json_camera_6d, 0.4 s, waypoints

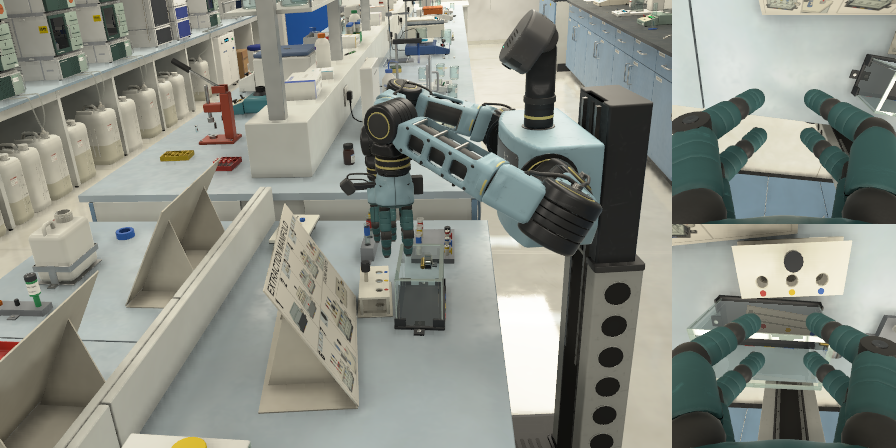R 115 17 1501, 11 92 39, 9 -39 91, 34, tips 19 -25 131, 19 25 131, -19 25 131, -19 -25 131. L 107 34 1136, 8 92 39, 2 -39 92, 30, tips 19 23 131, 19 -23 131, -19 -23 131, -19 23 131. Base. Camera 798, -7 -92 -39
{"right": {"position": [0.115, 0.017, 1.501], "rotation": [-0.990, 0.066, 0.121, 0.086, -0.395, 0.915], "gripper": 0.034, "thumb": [0.019, -0.025, 0.131], "index": [0.019, 0.025, 0.131], "middle": [-0.019, 0.025, 0.131], "ring": [-0.019, -0.025, 0.131]}, "left": {"position": [0.107, 0.034, 1.136], "rotation": [-0.997, 0.061, 0.051, 0.023, -0.393, 0.919], "gripper": 0.030, "thumb": [0.019, 0.023, 0.131], "index": [0.019, -0.023, 0.131], "middle": [-0.019, -0.023, 0.131], "ring": [-0.019, 0.023, 0.131]}, "base": [0.000, 0.000, 0.000]}

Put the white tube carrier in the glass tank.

{"right": {"position": [0.090, 0.074, 1.542], "rotation": [-0.996, 0.043, 0.083, 0.060, -0.394, 0.917], "gripper": 0.034, "thumb": [0.019, -0.025, 0.131], "index": [0.019, 0.026, 0.131], "middle": [-0.019, 0.025, 0.131], "ring": [-0.019, -0.025, 0.131]}, "left": {"position": [0.107, 0.034, 1.135], "rotation": [-0.997, 0.062, 0.052, 0.023, -0.392, 0.920], "gripper": 0.030, "thumb": [0.019, 0.023, 0.131], "index": [0.019, -0.023, 0.131], "middle": [-0.019, -0.023, 0.131], "ring": [-0.019, 0.023, 0.131]}, "base": [0.000, 0.000, 0.000]}
